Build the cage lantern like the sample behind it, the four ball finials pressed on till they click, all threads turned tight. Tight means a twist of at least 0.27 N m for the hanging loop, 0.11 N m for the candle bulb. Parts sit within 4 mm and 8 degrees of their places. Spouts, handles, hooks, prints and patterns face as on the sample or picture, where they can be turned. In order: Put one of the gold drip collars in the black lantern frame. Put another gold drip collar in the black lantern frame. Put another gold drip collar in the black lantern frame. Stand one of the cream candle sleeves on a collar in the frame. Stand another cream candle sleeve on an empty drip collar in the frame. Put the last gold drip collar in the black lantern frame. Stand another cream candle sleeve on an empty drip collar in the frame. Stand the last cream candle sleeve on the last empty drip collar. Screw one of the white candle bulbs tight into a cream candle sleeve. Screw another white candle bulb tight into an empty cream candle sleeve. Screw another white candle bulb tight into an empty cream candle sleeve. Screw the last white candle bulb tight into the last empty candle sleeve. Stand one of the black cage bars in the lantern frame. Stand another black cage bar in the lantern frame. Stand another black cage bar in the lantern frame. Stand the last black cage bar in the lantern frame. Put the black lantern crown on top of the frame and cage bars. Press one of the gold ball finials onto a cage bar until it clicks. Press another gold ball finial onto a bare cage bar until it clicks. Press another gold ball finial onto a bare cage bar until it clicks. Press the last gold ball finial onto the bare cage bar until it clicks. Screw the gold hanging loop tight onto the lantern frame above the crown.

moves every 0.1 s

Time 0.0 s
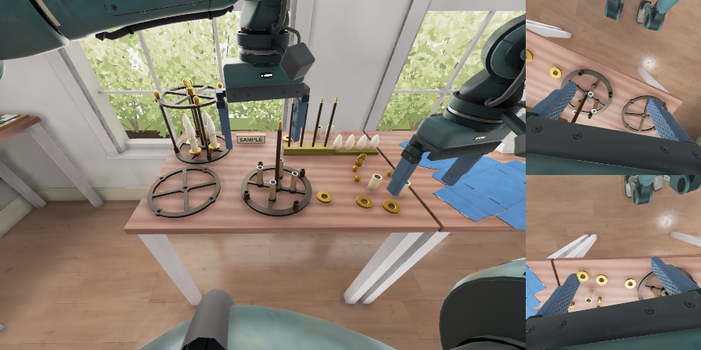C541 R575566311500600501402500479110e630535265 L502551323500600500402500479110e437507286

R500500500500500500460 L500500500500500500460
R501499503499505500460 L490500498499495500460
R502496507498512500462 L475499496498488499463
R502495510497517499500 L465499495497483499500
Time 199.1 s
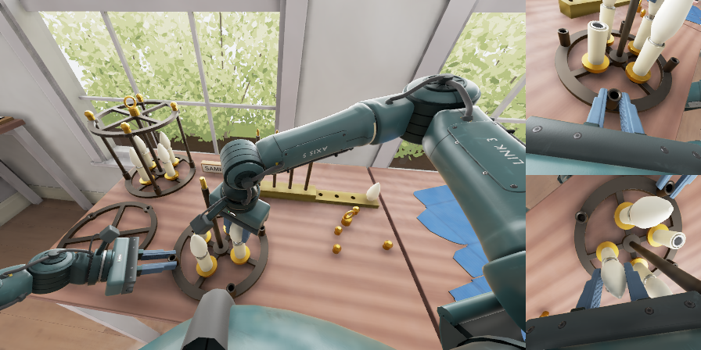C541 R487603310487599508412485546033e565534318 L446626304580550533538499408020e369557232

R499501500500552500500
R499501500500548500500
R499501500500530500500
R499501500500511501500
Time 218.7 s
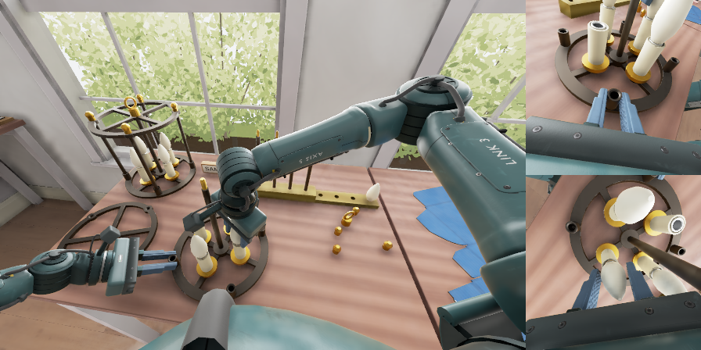C541 R487605310489599511427485566040e564534319 L446627304580550533538500408020e369558232

R500500500500449500500
R499500500500448500500
R499500499500449500500
R500500499500449500500
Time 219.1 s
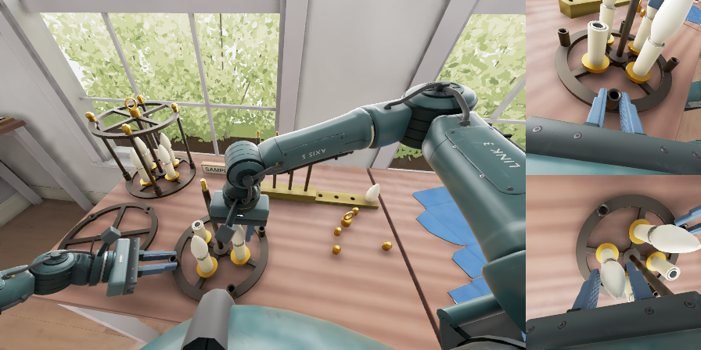C541 R487605310486599499402486489040e567536319 L446627304580550533538500408020e369558232

R500500499500448500500
R500500500500448500500
R500500499500449500500e493503501
R500500499500449500500
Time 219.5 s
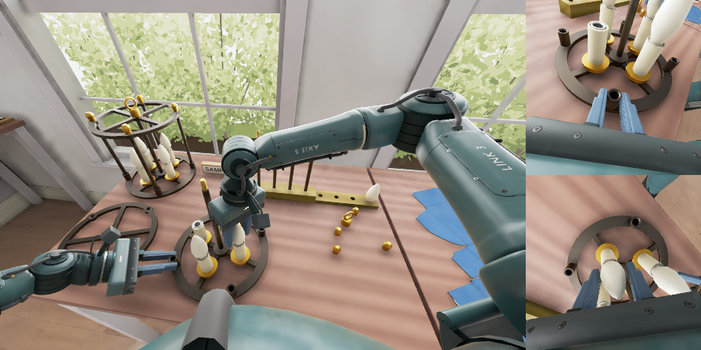C541 R487605309491599490436486424040e566538319 L446627304580550533538500408020e369558232

R500499500501449500500
R501500500500452500500
R501500500500469500500
R500500500500488500500
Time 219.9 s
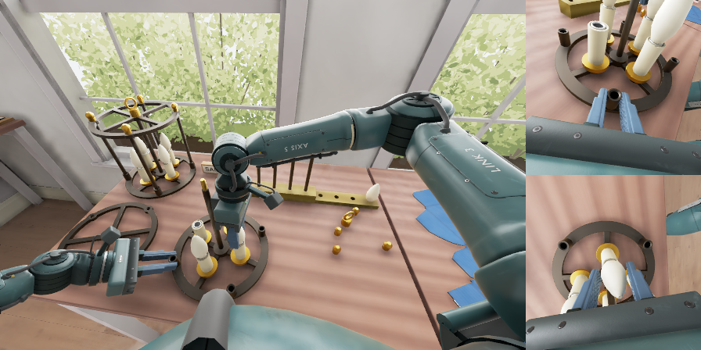C541 R487605309498599486486486402040e562540319 L446627304580550533538500408020e369558232

hold
hold
R500501500500521500487e504494499
R500501500500542500500
